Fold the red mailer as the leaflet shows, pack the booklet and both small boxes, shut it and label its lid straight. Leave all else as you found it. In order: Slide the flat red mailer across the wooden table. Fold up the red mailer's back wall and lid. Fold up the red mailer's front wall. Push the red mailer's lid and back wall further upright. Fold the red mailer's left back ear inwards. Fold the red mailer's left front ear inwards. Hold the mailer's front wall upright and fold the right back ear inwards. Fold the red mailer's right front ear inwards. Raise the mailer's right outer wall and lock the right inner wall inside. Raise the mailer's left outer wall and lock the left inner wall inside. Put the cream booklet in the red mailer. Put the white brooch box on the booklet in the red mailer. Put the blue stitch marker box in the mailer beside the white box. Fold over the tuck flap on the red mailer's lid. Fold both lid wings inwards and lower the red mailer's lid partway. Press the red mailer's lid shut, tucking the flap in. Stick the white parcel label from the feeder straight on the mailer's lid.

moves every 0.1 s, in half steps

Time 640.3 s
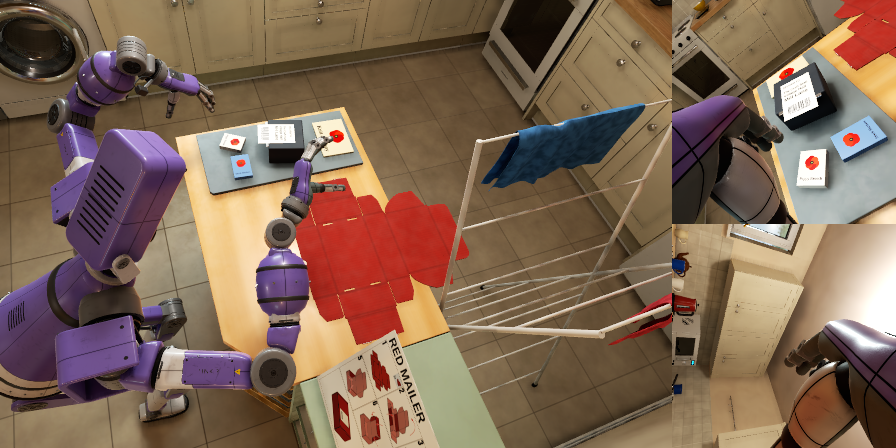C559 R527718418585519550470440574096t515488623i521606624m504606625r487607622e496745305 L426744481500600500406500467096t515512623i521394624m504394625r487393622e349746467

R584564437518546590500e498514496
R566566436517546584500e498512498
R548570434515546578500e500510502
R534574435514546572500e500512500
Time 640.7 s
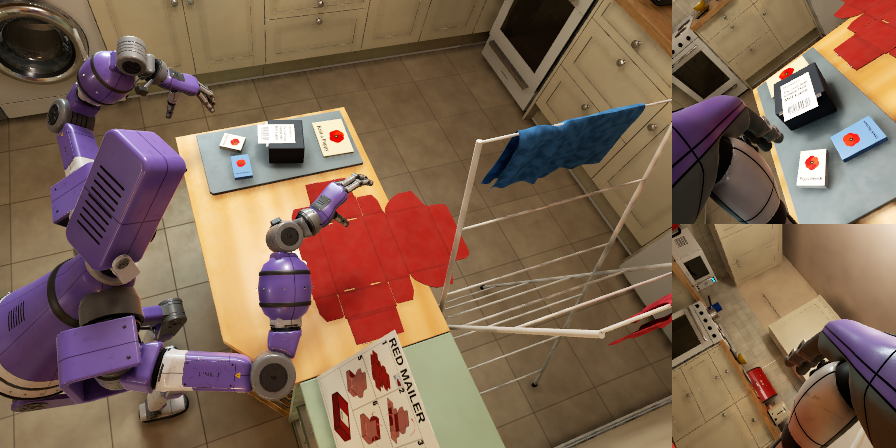C559 R540735404572564528534432565096t515488623i521606624m504606625r487607622e496748304 L426744481500600500406500467096t515512623i521394624m504394625r487393622e349746467

R520570436510544565500e500508502
R510566439509542561500e498510498
R499560442505540555500e498508498
R493554445504538547500e500504500
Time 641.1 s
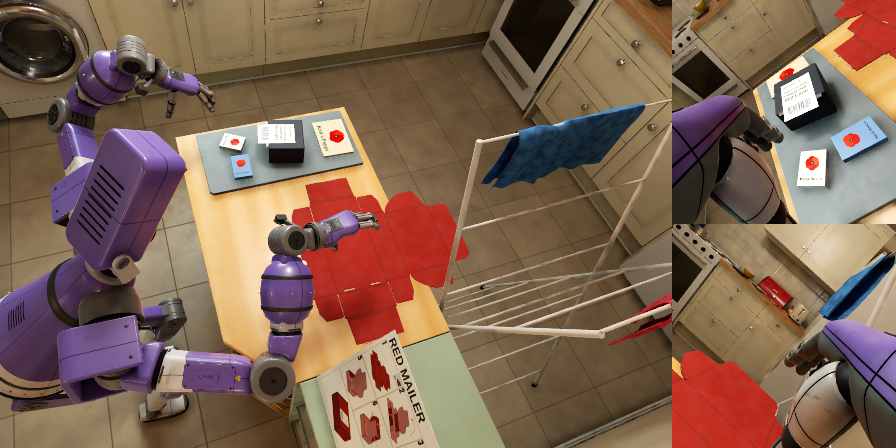C559 R540750390545588515577454544096t515488623i521606624m504606625r487607622e496750303 L426744481500600500406500467096t515512623i521394624m504394625r487393622e349746467

R488546453500534540500
R486540459499530536500
R485532465499524528500
R487524469498520522500
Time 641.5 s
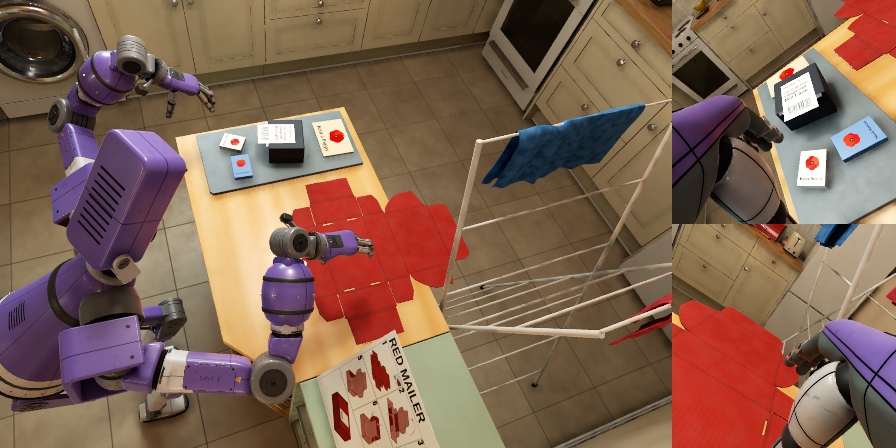C559 R536758381524597509593474526096t515488623i521606624m504606625r487607622e496752303 L426744481500600500406500467096t515512623i521394624m504394625r487393622e350746467

R488518475498516518500
R491512483499512514500
R495508491497508508500
hold
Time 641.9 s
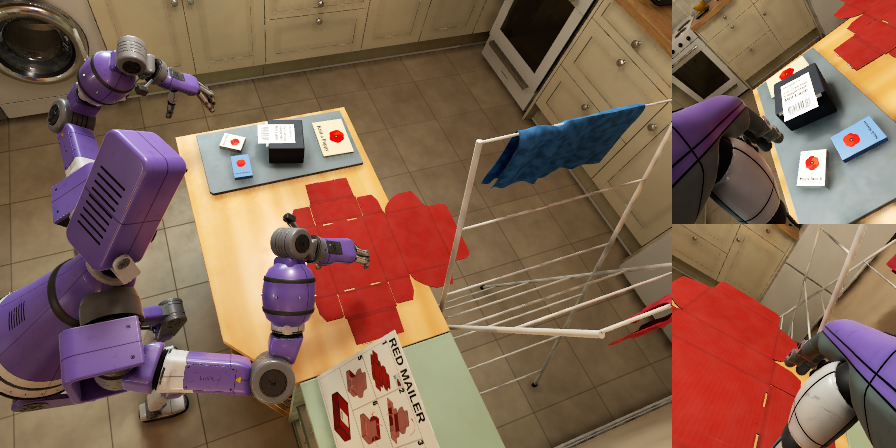C559 R534761378517598506597483518096t515488623i521606624m504606625r487607622e496753303 L426744481500600500406500467096t515512623i521394624m504394625r487393622e350746467

R500500500500500500500
hold
R500500498
hold
hold
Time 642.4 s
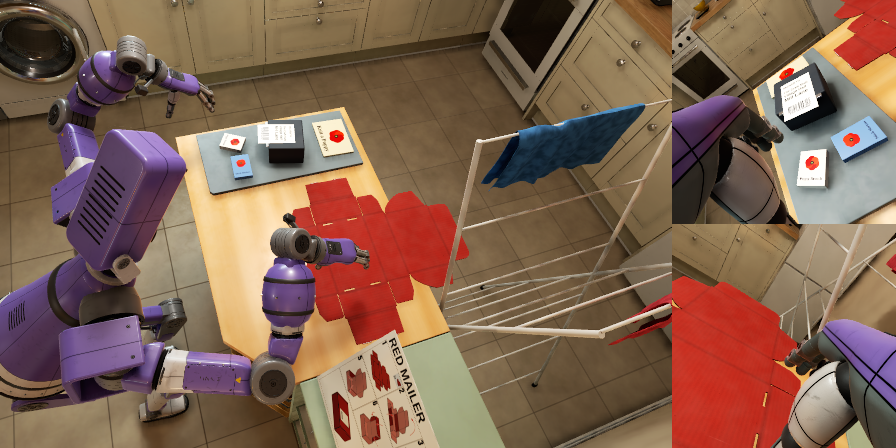C559 R534761378517598506597482519096t515488623i521606624m504606625r487607622e495753303 L426744481500600500406500467096t515512623i521394624m504394625r487393622e350746467

L500504500
L500508502498498500500
L500512504496496500500e500510498
L500514504494494499500e504514500
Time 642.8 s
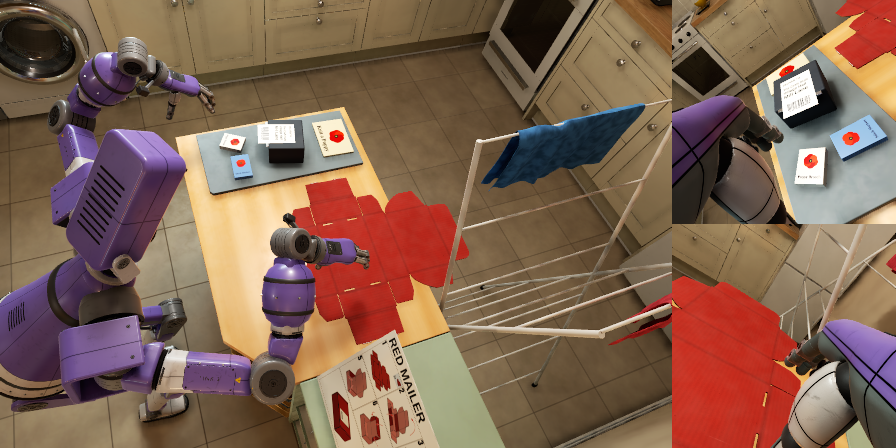C559 R534761378517598506597482519096t515488623i521606624m504606625r487607622e495753303 L426746482500600498406500465096t515512623i521394624m504394625r487393622e349747467

L500518504494492499500e506518501
L502524504494492501500e506522501
L504526502492492501500e502520498
L506530501490492501500e502522498
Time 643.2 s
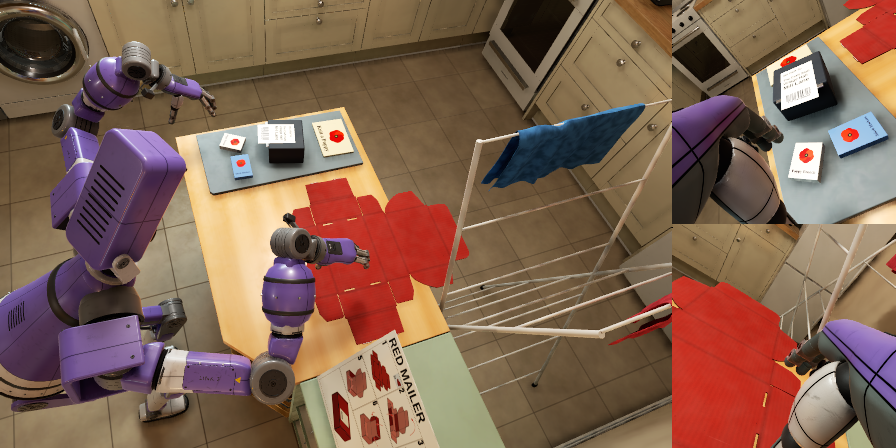C559 R534761378517598506597482519096t515488623i521606624m504606625r487607622e495752303 L427751482500600492409497459096t515512623i521394624m504394625r487393622e350752467

L508536501488492499500e508530499
L512538499488492499500e512534499
L518538496488492501500e518534502
L525540490488494501500e522534502
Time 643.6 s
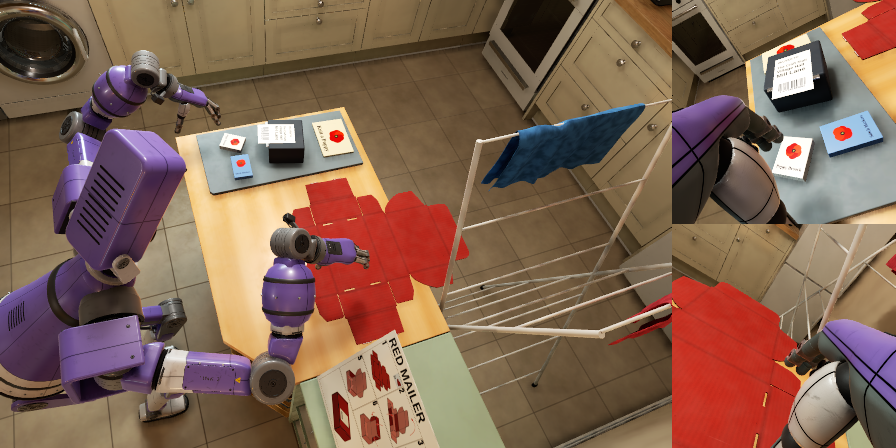C559 R534761378517598506597482519096t515488623i521606624m504606625r487607622e495753303 L430760481500599483411492454096t515512623i521394624m504394625r487393622e353758467

L531542485488496501500e526536502
L536540481488496499500e528538501
L542540476488498499500e538538501
L549536470488500501500e544534504
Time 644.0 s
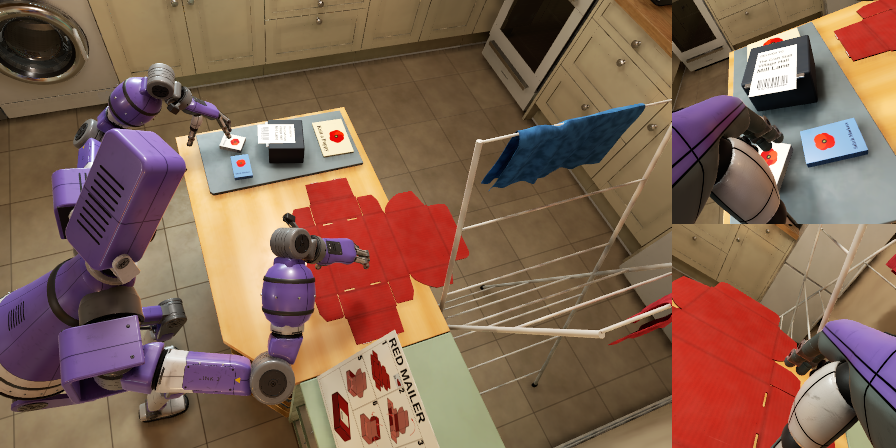C559 R534761378517598506597482519096t515488623i521606624m504606625r487607622e495752303 L438768476501597474412488454096t515512623i521394624m504394625r487393622e359766467

L555532465490502501500e550532504
L558526461492502501500e554528505
L560522455494504499500e558526503
L563518451496506500500e560520503
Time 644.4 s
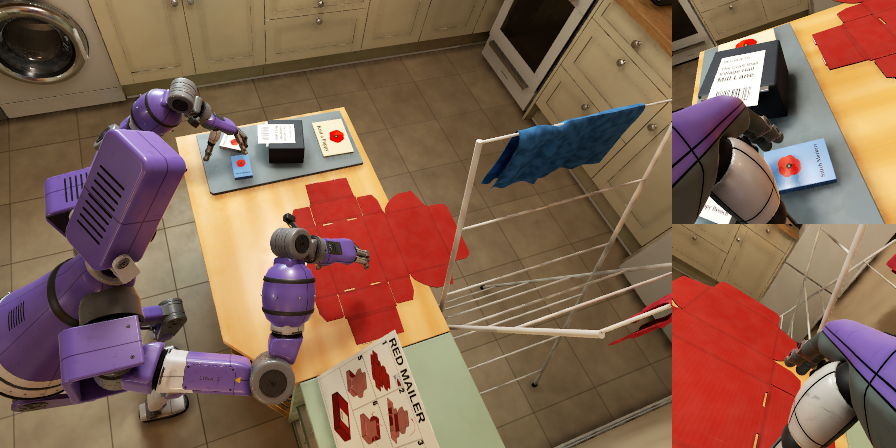C559 R534761378517598506597482519096t515488623i521606624m504606625r487607622e495753303 L451774467499595468411484457096t515512623i521394624m504394625r487393622e371772468

L563510449498508500500e562512504
L561504445500508500500e566506504
L559500445502508500500e564500504
L555496447504508500500
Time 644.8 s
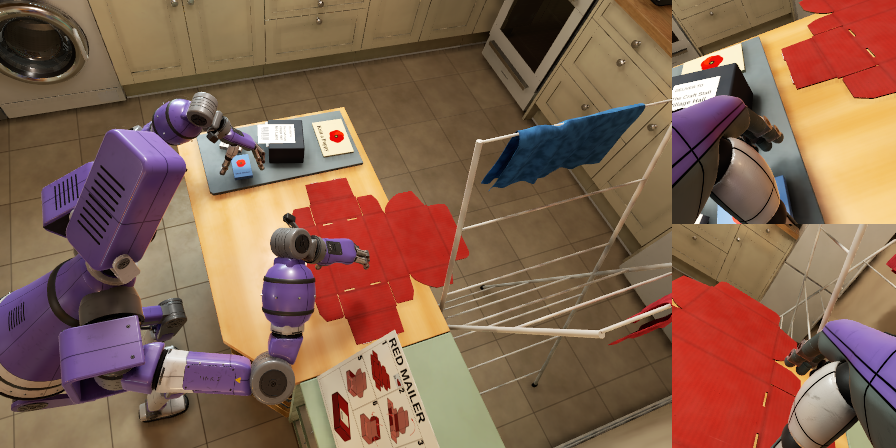C559 R534761378517598506597482519096t515488623i521606624m504606625r487607622e495753303 L464774456496595470409484462096t515512623i521394624m504394625r487393622e385773469

L551492448508508501500
L547492448510508501500e558484501
L540490453510508499500e546476502
L536488457510506499500e542474502
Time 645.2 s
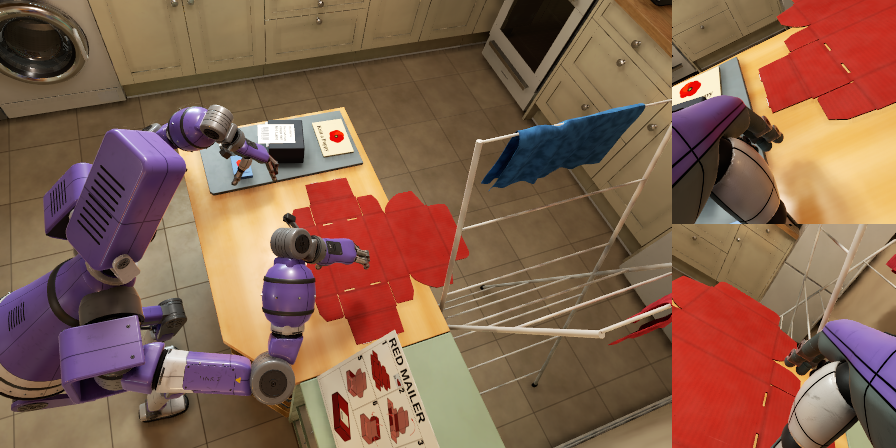C559 R534761378517598506597482519096t515488623i521606624m504606625r487607622e495752303 L474772445493597477407486466096t515512623i521394624m504394625r487393622e398769470

L532488459512506499500e544474500
L527488464512506499500e538476499
L523488470510504499500e532476501
L518490476510504499500e526476500
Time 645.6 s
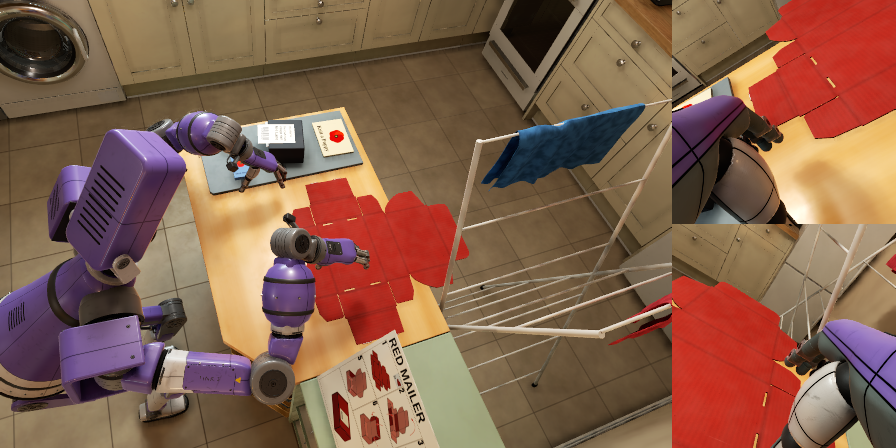C559 R534761378517598506597482519096t515488623i521606624m504606625r487607622e495753303 L480770438493599486406489468096t515512623i521394624m504394625r487393622e407763470

L516492481508502499500e520480500
L511492485508502499500e516482499
L509494489506502499500e512488499
L505496492e508492499
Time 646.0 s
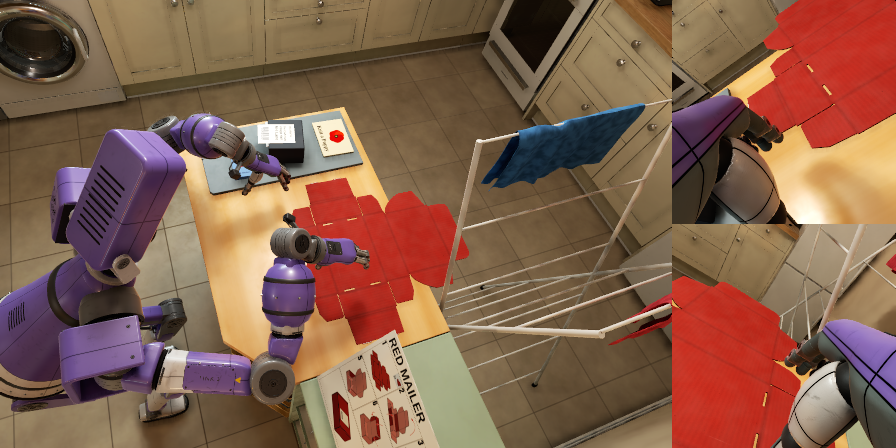C559 R534761378517598506597482519096t515488623i521606624m504606625r487607622e495753303 L482768435493599492405491469096t515512623i521394624m504394625r487393622e411759470

L502498496502500500500e504496500
hold
hold
R535506467499500508500 L545496512
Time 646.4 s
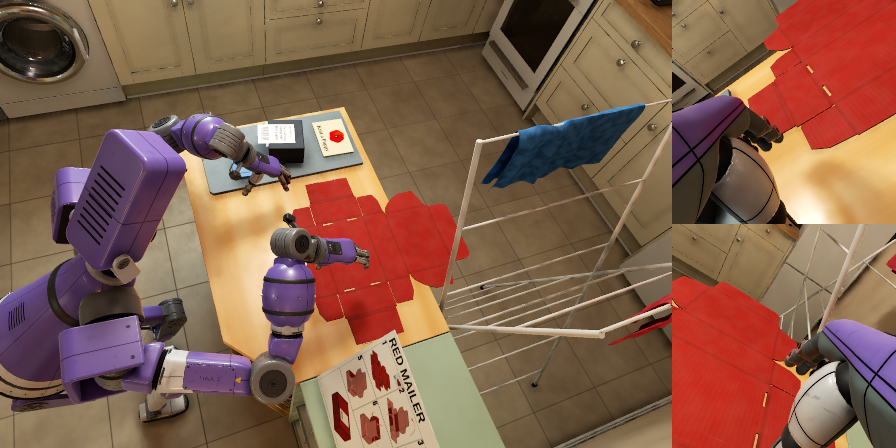C559 R535761377516599506597483519096t515488623i521606624m504606625r487607622e495753303 L483768436493599493405491469096t515512623i521394624m504394625r487393622e412759470

R568514436497500514500e496494455 L592492524
R585518421497500516500 L612492526
R581518425497500516500 L610492528500500498500
R578528435497500516500 L610490532
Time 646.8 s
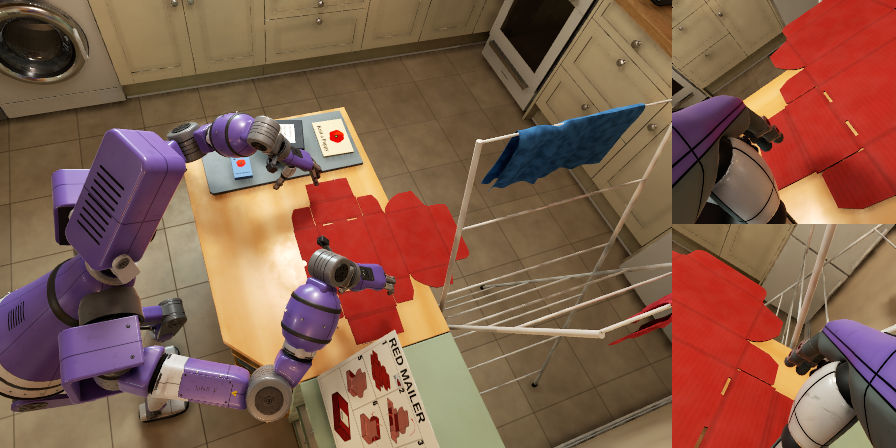C559 R552765361503600503598496519096t515488623i521606624m504606625r487607622e495751295 L506766442492599492405490470096t515512623i521394624m504394625r487393622e426757463

R575542452499500516500 L610488530
R570566478499500516500 L610490528
R560582501497500514500 L608498528
R537562509497500508500 L586536526
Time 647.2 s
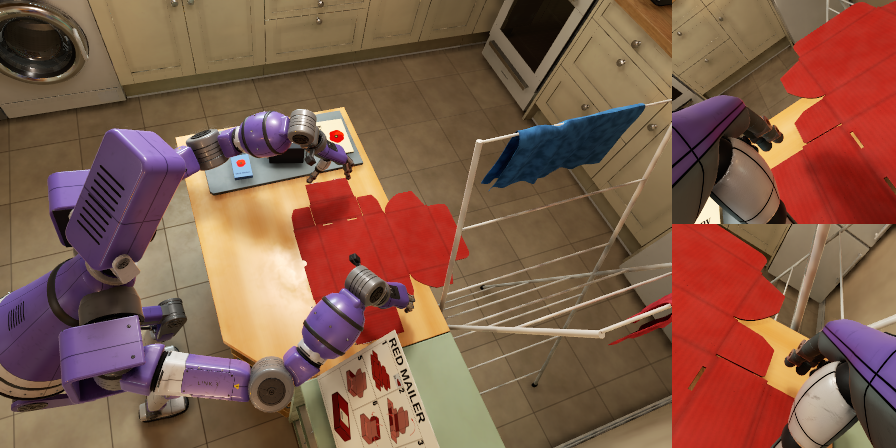C559 R565779357491600501598508519096t515488623i521606624m504606625r487607622e495753300 L529766448492599491405490470096t515512623i521394624m504394625r487393622e442749452

R518528506498500502500 L562572524
L545580518
R500500502500500500500 L533562513
L519538508
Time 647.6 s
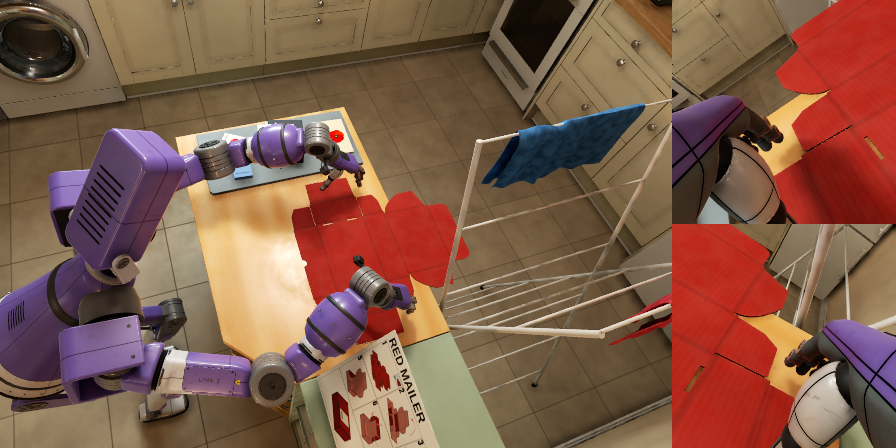C559 R567781357491600501598509519096t515488623i521606624m504606625r487607622e495753302 L538780451493599492405490470096t515512623i521394624m504394625r487393622e447752446

hold
hold
L500500500
R500504500 L500504500
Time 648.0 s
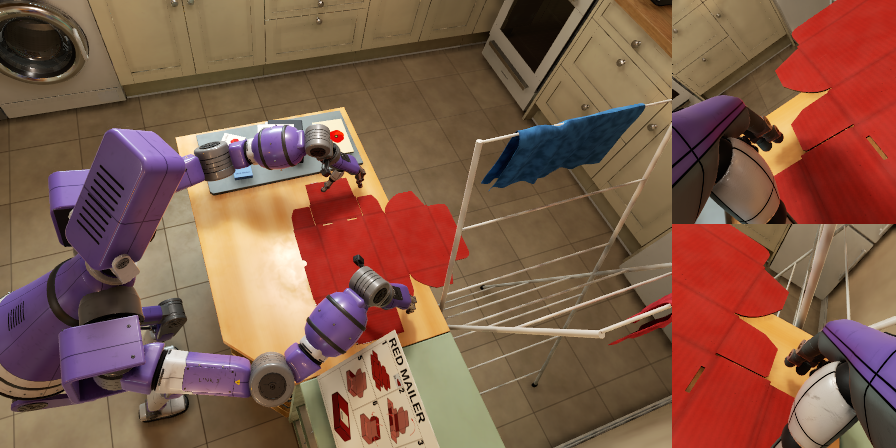C559 R567781357491600501598509519096t515488623i521606624m504606625r487607622e495753302 L538781451493599492405491469096t515512623i521394624m504394625r487393622e447752445

R502524500 L502522500
R502542498 L502542498
R500544498 L502544498
R498532500 L500534498e493512505
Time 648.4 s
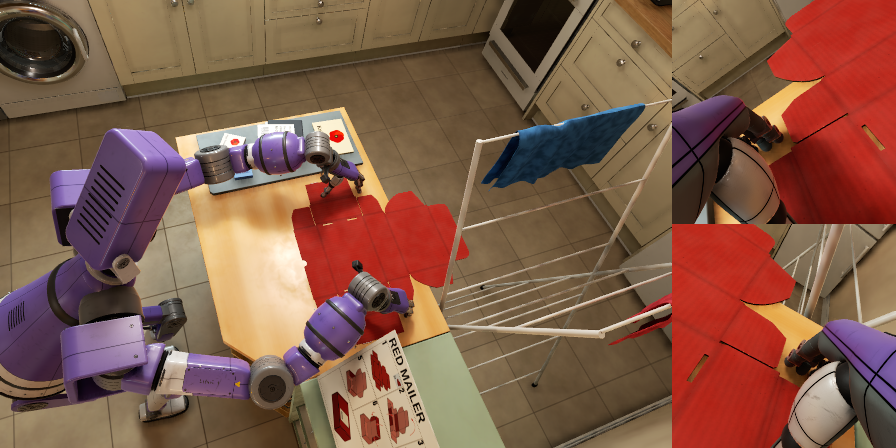C559 R567789357491600501598509519096t515488623i521606624m504606625r487607622e495757302 L539789451493599492405491470096t515512623i521394624m504394625r487393622e446756445

R494516503 L497516494
R488506505e499502490 L491506489
R480504502 L483506486
R476504498 L479504488
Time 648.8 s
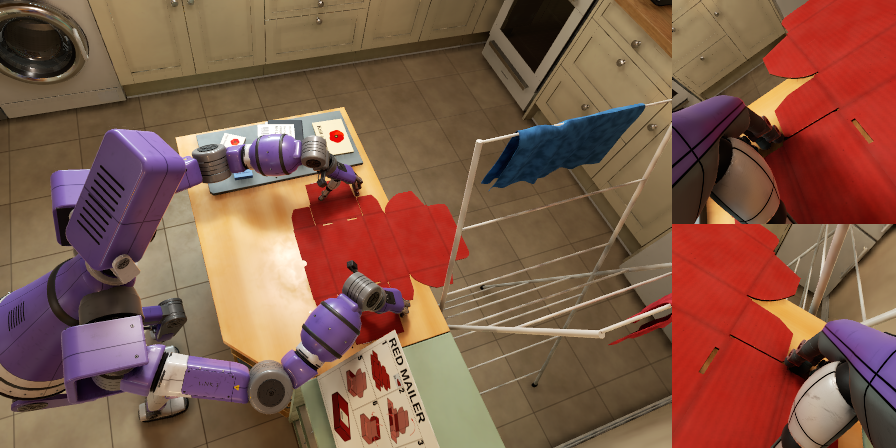C559 R564790358492600501598508519096t515488623i521606624m504609625r487607622e494758299 L536790449494600493405492469096t515512623i521394624m504391625r487393622e444758447

R482504498m501497501 L483504492m501504501
hold
Rm500496501
Lm500505501
Rm500495501 B499500500
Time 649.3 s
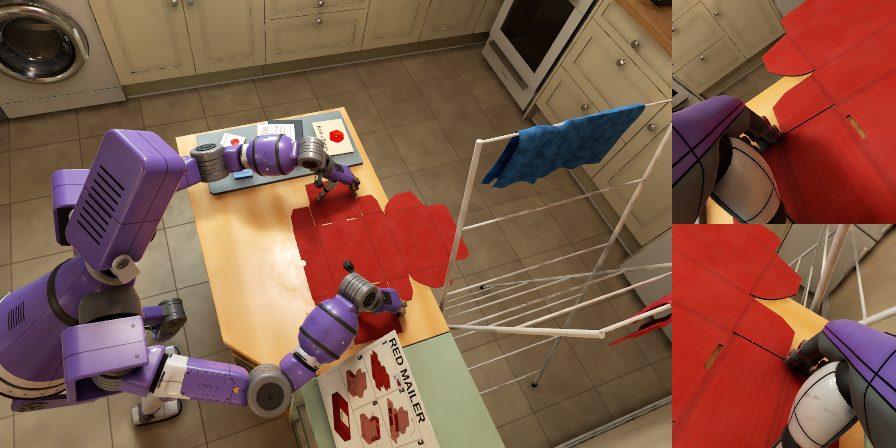C559 R562790358492600501598508519096t515488623i521606624m504608625r487607622e494759298 L535790448494600493405493469096t515512623i521394624m504391625r487393622e442759449

Lm500506502 B491499500
Rm500494501 B478496499
Lm500508502 B463493499
Rm500493502 B451491499
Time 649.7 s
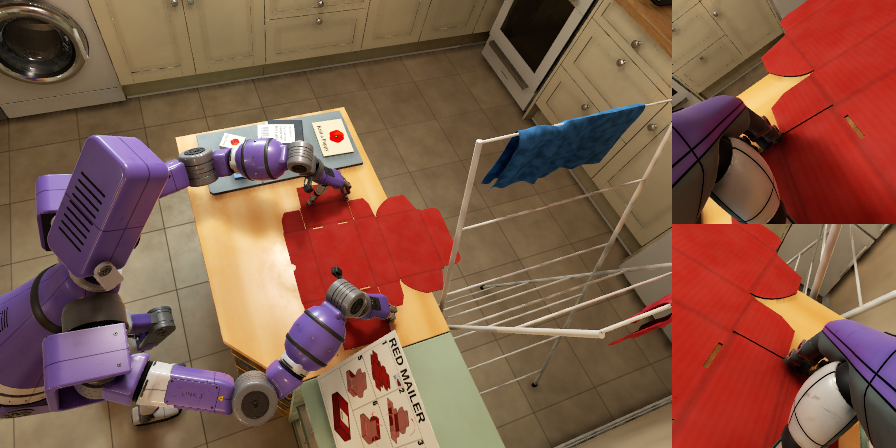C559 R552790352492600501598508519096t515488623i521606624m504607625r487607622e486759293 L526789442495600493405493470096t515512623i521394624m504392625r487393622e435759444

Ri500499500 Lm501509502 B446490498
Rm500494502 B447490498
B454491499
Ri500501500 B466493499
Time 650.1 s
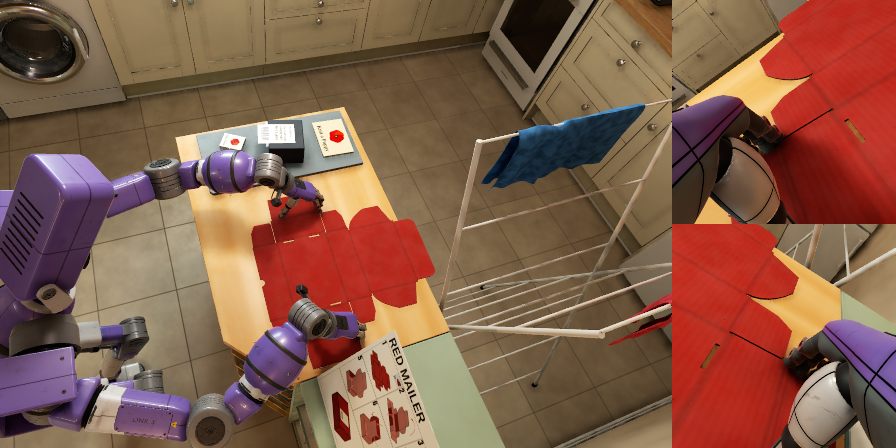C559 R533789340492600501598507519096t515488623i521605624m505605626r487607622e466759281 L506789430495600493405493470096t515512623i521394624m504396626r487393622e416759433

Rm499498500 Lm500503500 B480496499
Lm500502500
Rm499499500
Lm500498500
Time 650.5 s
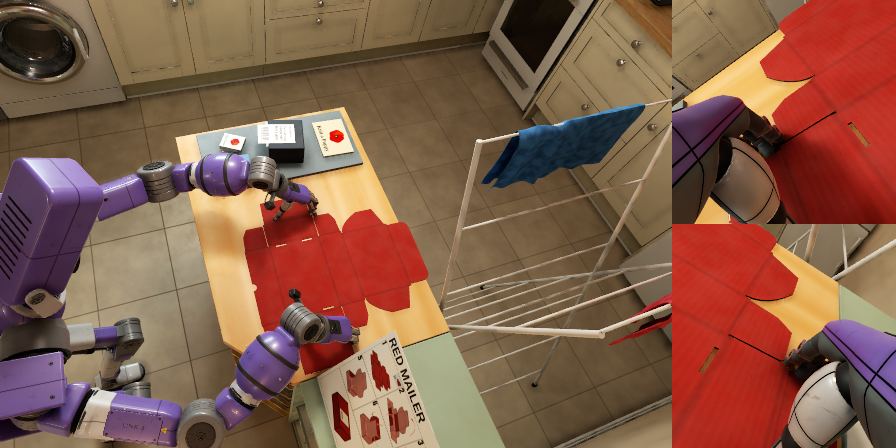C559 R530789338492600501598508519096t515488623i521606624m503601626r487607622e462759278 L504789428494600493405492470096t515512623i521394624m505402626r487393622e411759430

Rm500503500 Lm499495500
Rm500505500 Lm499493499
Rm500506500 Lm499492499
Rm500507500 Lm499492499
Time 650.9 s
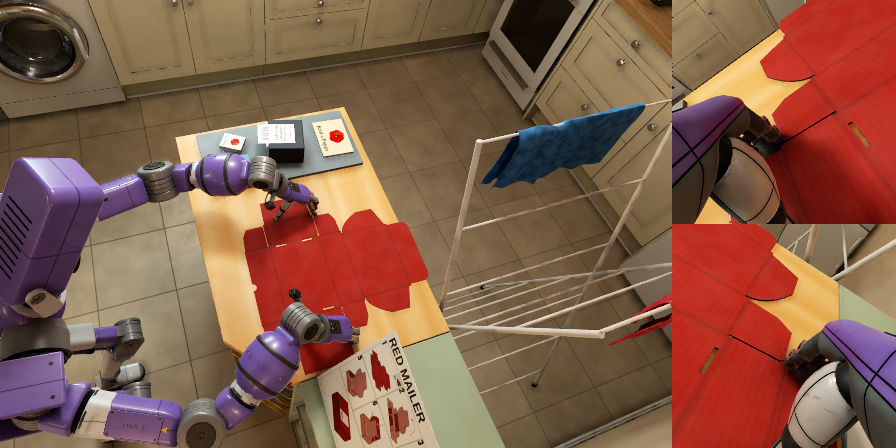C559 R530789338492600501598508518096t515488623i521606624m503601626r487607622e462759278 L504789428494600493405492470096t515512623i521394624m504397625r487393622e412759430

Rm500508500 Lm499493500
Rm501508500 Lm500494500
Rm501507499 Lm500495500
R502502500500500500500m501506499 L502502500500500500500
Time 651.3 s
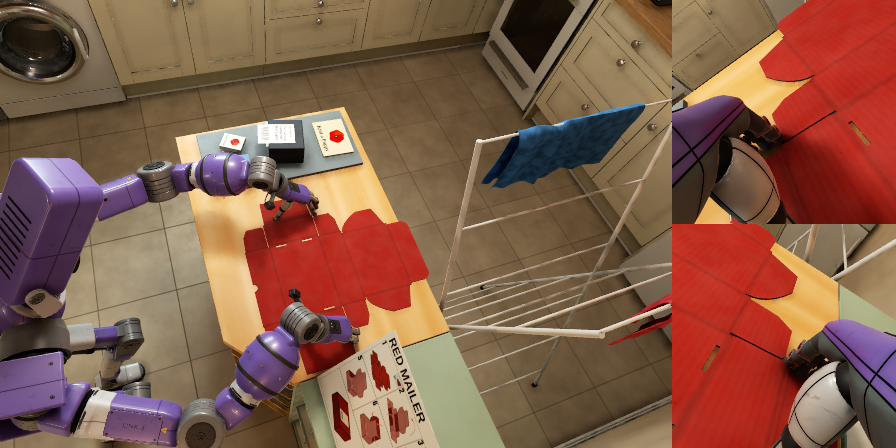C559 R530789338492600501598507518096t515488623i521606624m504606625r487607622e462759278 L504789428494600493405492470096t515512623i521394624m504392625r487393622e411759430

R490502495 L488502495
R465502485500496502500 L461502486m500499500
R442502477502494502500 L438502478
R434502472502494502500m499498501 L428502473m500504500
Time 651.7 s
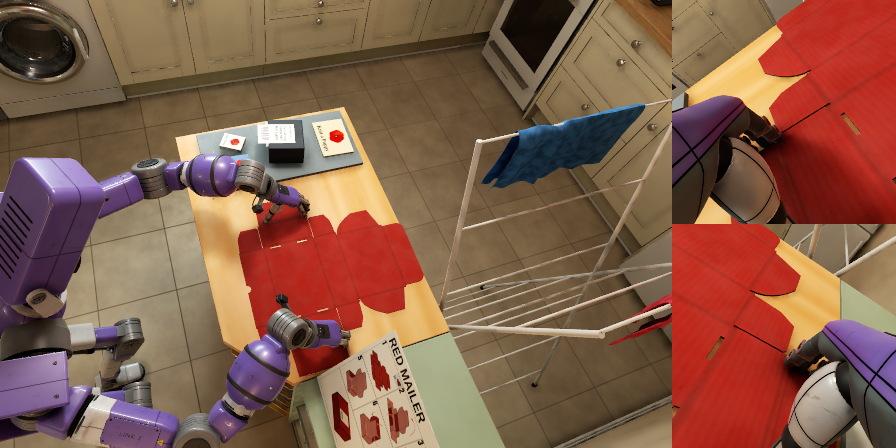C559 R522789334493600502597507521096t515488623i521606624m505612624r487607622e460761271 L495790425495600493405493470096t515512623i521394624m504388625r487393622e405763435

R436502474m499496501 L428502473
R438502474500496504500m499495501 L430502474498498504500m501505501
R438504472500494504500m500494501 L432502474m501505501
R438504472500494504500m500494501e479500448 L432502474e457506526
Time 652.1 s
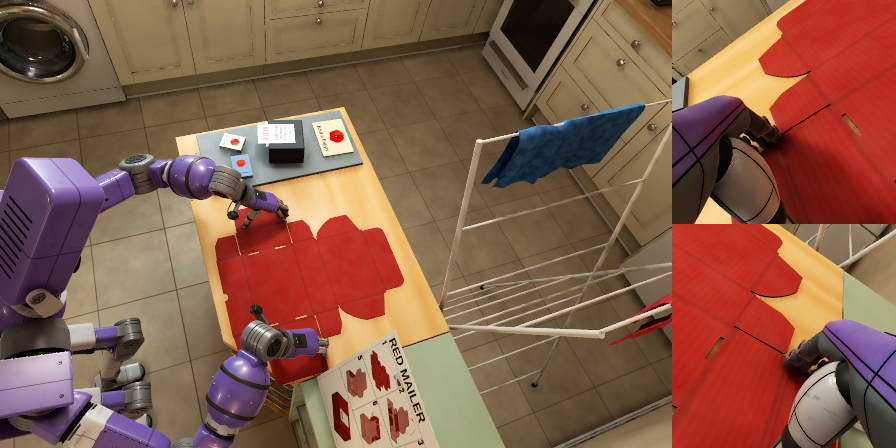C559 R508789328492600502597507525096t515488623i521606624m504610625r487607622e455764260 L480790419495600493405493469096t515512623i521394624m504391625r487393622e395768441

R436504474500494504500 L430504474m500505501
R436504474502494504500m500494501 L430504476m500505501
R438506474502494504500 L430504474
R438506474500494504500 L430504474500498504500m500505501
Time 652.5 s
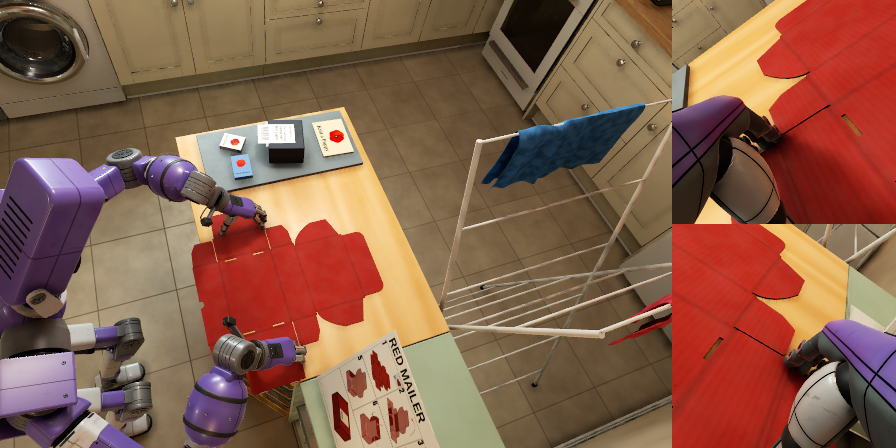C559 R495789323492600503595507529096t515488623i521606624m504607625r487607622e450764249 L464790414495600493405493469096t515512623i521394624m504393625r487393622e385769446

R438506474500494504500m500496501 L432506476
R436508472499494506500 L430506474
R446508477499496506500 L442506477
R463508485m500495502 L461506486m500505502
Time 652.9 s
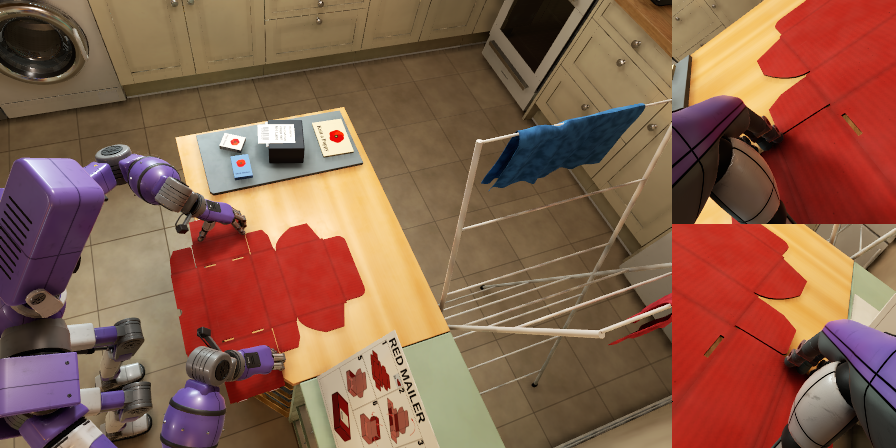C559 R482789318492600503594507532096t515488623i521606624m504608625r487607622e444763240 L451790409495600493405494468096t515512623i521394624m504393625r487393622e377769449

R480506494 L482504494
Lm499505502
R502492498501500506500 L502492502496500504500
R510466495507500507500m500493502 L503464508490500501500e501480506
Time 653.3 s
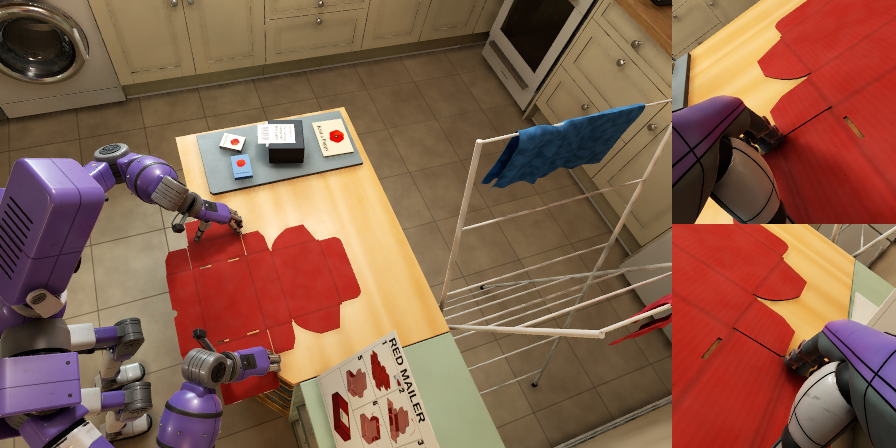C559 R481788317490599504594508533096t515488623i521606624m504604626r487607622e443762238 L450788408494599491405492468096t515512623i521394624m504396626r487393622e376769449

R512454495510500505500m500496501 L505452512490500499500m500504501e501476508
R506472499m500502499 L503470506494500499500m500498499e502486504
Rm500504499 Lm500496499
R502500500500500502500m500504499
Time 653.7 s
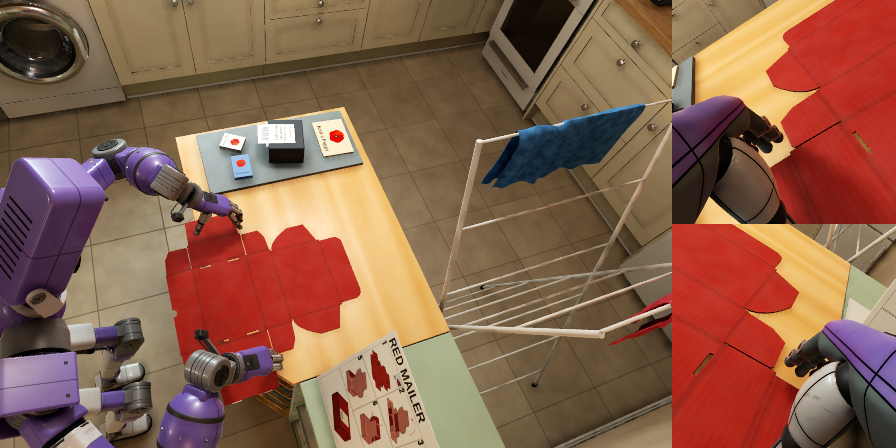C559 R482783317489599507594509533096t515488623i521606624m504605626r487607622e443760238 L451783410495599488405491469096t515512623i521394624m504395626r487393622e376766450

Lm500498499
hold
R500496500 L500498500
R500488500e498494502 L500490500e500498496
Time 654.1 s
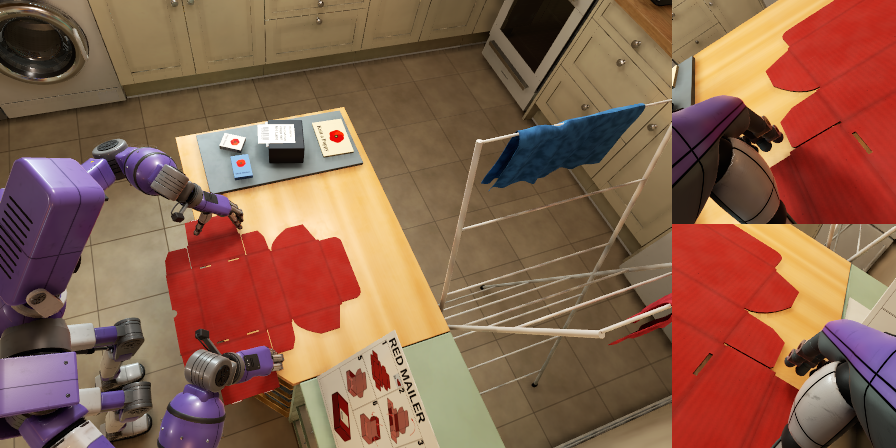C559 R482782317488599507594509533096t515488623i521606624m504606626r487607622e443760238 L451782410495599488405491469096t515512623i521394624m504394625r487393622e376766450

R500476500e498488504 L500476500e501490492
R500466500500500498500e495480506 L500464500e501478490
R500456500e497474508 L500456500e501470490
R500448500e499470510 L500448500500500498500e503466490
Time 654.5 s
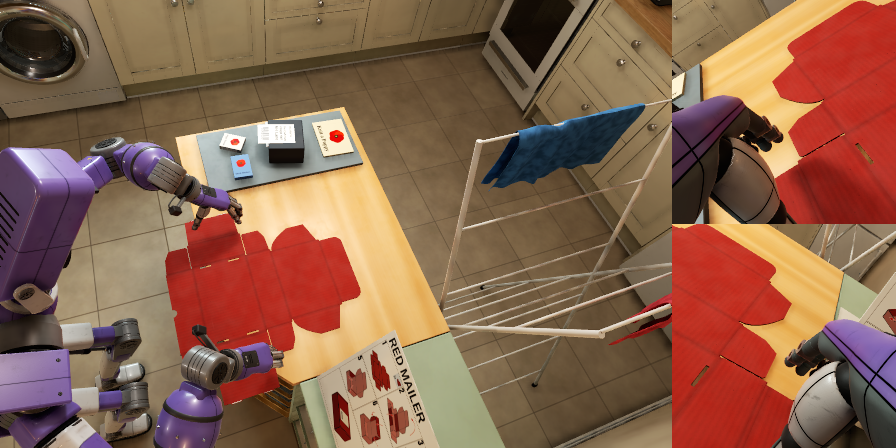C559 R482773317489599507594508533096t515488623i521606624m504606626r487607622e442756239 L450773409495599487405491469096t515512623i521394624m504394625r487393622e377761448

R500446500e501468510 L502444502e505464492
R500456500e499470508 L500456500e503466492
R500462500e497470506 L500464500e501468494
R500462500e496468504 L500464500e501466494
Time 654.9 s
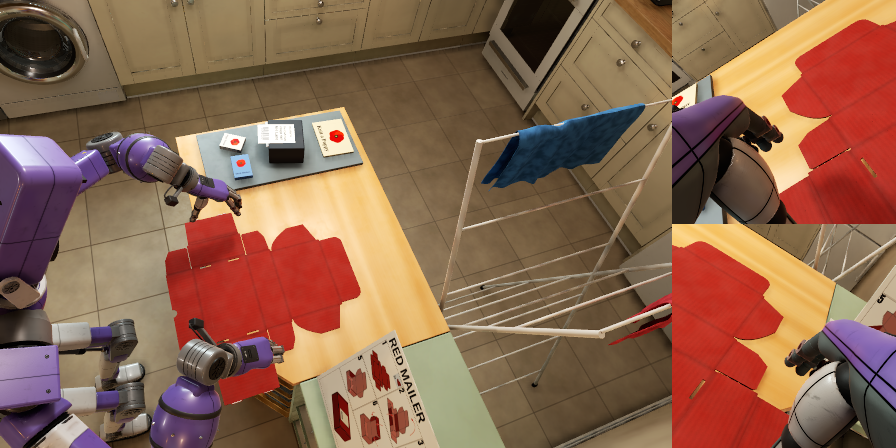C559 R482763317489599507594508533096t515488623i521606624m504606626r487607622e442749241 L451763410496599487405492469096t515512623i521394624m504394625r487393622e377754447

R500462500e498468504 L500460500e501466494
R500464500e498470504 L500462500e501466494
R502460500e497468506 L500460500e503466494
R500464500e498470504 L500464500e501468494
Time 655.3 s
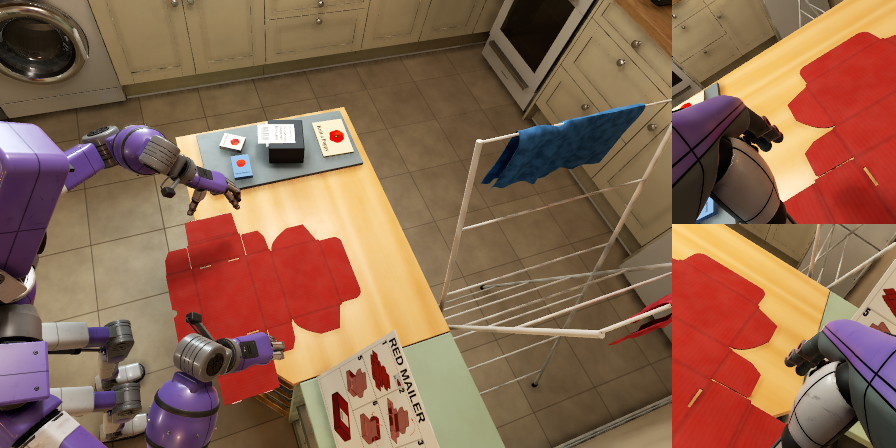C559 R483755317489599507594508533096t515488623i521606624m504606626r487607622e442742242 L451755410496599487405492469096t515512623i521394624m504394625r487393622e378746446

R500462500e498468504 L500462500e501466494
R500462500e498468504 L500462500e501464494
R500460500e497466506 L500460500e501464494
R500462500e495468506 L500462500e501466494
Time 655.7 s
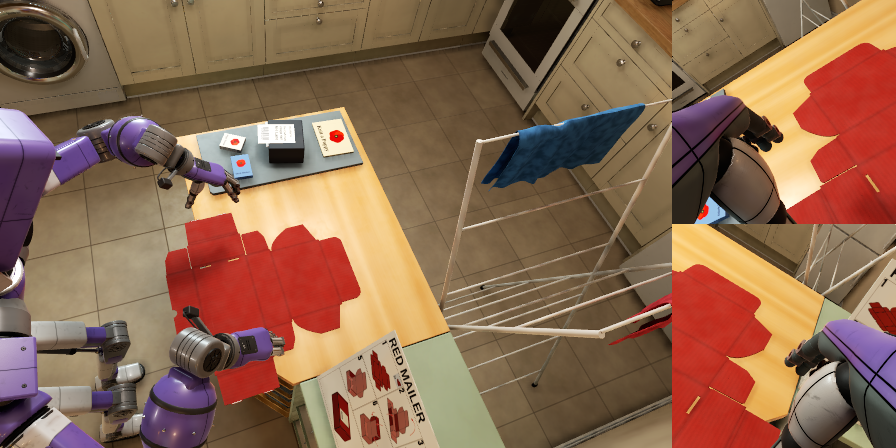C559 R483746316489599507594508533096t515488623i521606624m504606626r487607622e441735243 L451746410496599487405492469096t515512623i521394624m504394625r487393622e378739445

R500460502e495468506 L500460500e501464492
R500464500e493468505 L500464500e499466492
R500470500e490470503 L500472500e495468491
R500486500e492482503 L500486500500500502500e495480491
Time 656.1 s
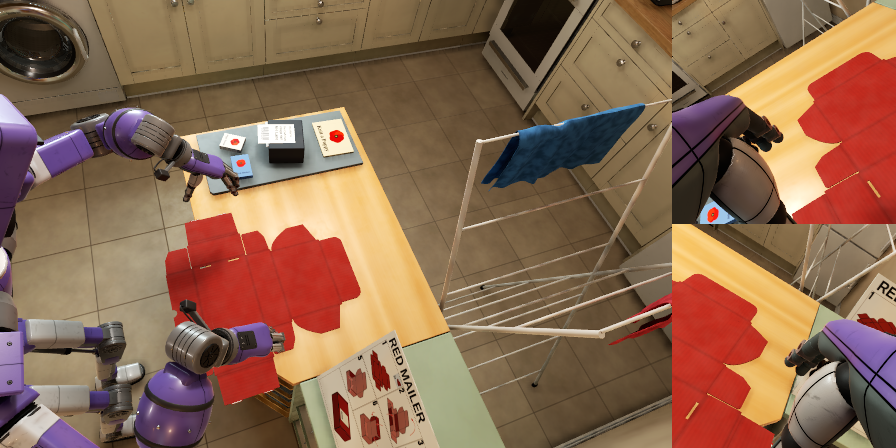C559 R483739317489599507594508533096t515488623i521606624m504606626r487607622e440728244 L451740410496599487405492469096t515512623i521394624m504394625r487393622e377732443

R500498500500500502500e496496504 L500496500e499494494
R500502500 L500502500
hold
hold
